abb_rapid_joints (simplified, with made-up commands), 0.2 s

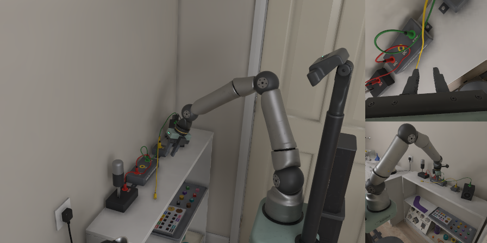R joints 53 30 44 107 -11 33 33, 579 -122 114, 36 15 -92, -59 -73 -35, 29. Torso joints 489. Camera 10 1392 1069, 29 -85 -44, -94 -33 3
MoveAbsJ [52.9,29.8,43.9,106.7,-11.1,33.0,33.1], v10, fine, tool0;
g_MoveTo 28.6;
Set_torso [489.1];

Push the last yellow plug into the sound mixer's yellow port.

MoveAbsJ [47.8,29.9,42.9,105.9,-8.1,38.0,41.9], v300, fine, tool0;
